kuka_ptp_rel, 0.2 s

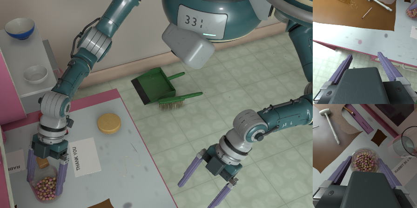R joints 45 22 -27 52 28 -61 11, 529 -276 51, 49 -4 -87, -7 -100 0, 80. L joints 48 39 -62 97 51 -60 26, 438 108 94, 44 -32 -84, -44 -89 11, 80. Torso joints 516. Camera 863 155 869, -64 -23 -73, -36 93 2

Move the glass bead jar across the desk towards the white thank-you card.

R: GRIP(40.0)
